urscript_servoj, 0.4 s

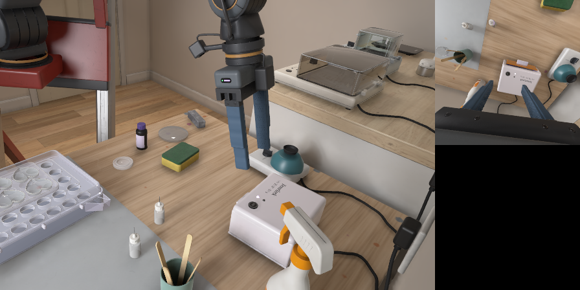R joints -56 33 85 0 46 0, 468 600 203, 15 22 -96, -83 56 0, 78. Torso joints 573. Camera 981 482 523, -85 8 -52, 4 99 10
servoj([-0.9719, 0.5815, 1.4872, 0.0026, 0.8062, -0.0032])
rq_move(100)
set_torso([0.573])

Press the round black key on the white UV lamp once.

servoj([-0.9747, 0.5415, 1.5079, -0.0072, 0.8326, 0.0045])
rq_move(0)
